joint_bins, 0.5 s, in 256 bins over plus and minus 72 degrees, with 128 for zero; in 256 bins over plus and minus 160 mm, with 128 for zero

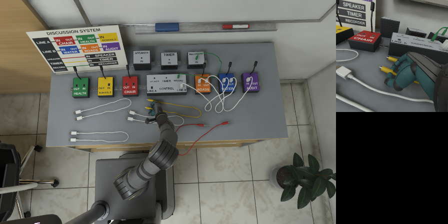R joints 59 38 25 128 106 29 -116, 443 -85 -2, 16 55 -82, 96 -28 0, 1, tips 15 29 90, 16 47 91, 6 38 53. Torso joints 473. Base. Camera 117 -148 1280, 23 -3 -97, -4 -100 2

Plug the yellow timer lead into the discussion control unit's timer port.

121 105 132 128 124 110 137 0 126 121 132 126 134 133 128 128 127 128 128 128 128
